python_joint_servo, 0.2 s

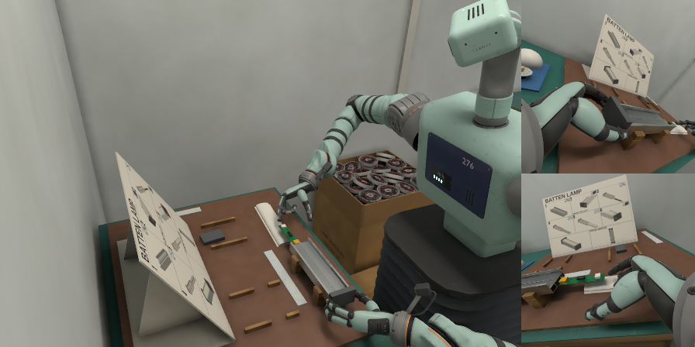R joints -13 75 -14 133 15 -17 121, 380 -242 868, 24 81 -54, 96 -28 0, 49, tips 13 -3 105, 13 81 105, 5 36 63. L joints 1 29 -18 124 70 -36 54, 403 74 876, 6 -97 -25, -100 -5 -2, 54, tips 13 -6 105, 17 -73 105, 4 -73 105. Torso joints 217. Base. Camera 768 602 1532, -28 -82 -49, -95 32 0
right.servo_j([-0.235, 1.302, -0.240, 2.322, 0.259, -0.289, 2.110])
right.gripper.move(0.049)
right.move_thumb(0.013, -0.003, 0.105)
right.move_index(0.013, 0.081, 0.105)
right.move_middle(0.005, 0.036, 0.063)
left.servo_j([0.015, 0.504, -0.315, 2.167, 1.227, -0.625, 0.943])
left.gripper.move(0.054)
left.move_thumb(0.013, -0.006, 0.105)
left.move_index(0.017, -0.073, 0.105)
left.move_middle(0.004, -0.073, 0.105)
torso.move(0.217)
base.move(0.000, 0.000, 0.000)

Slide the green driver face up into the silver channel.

right.servo_j([-0.221, 1.229, -0.263, 2.325, 0.240, -0.310, 2.098])
right.move_index(0.013, 0.082, 0.105)
right.move_middle(0.005, 0.036, 0.062)
left.servo_j([0.016, 0.505, -0.316, 2.166, 1.228, -0.624, 0.941])
left.gripper.move(0.038)
left.move_thumb(0.013, -0.038, 0.099)
left.move_index(0.016, -0.052, 0.103)
left.move_middle(0.004, -0.061, 0.103)
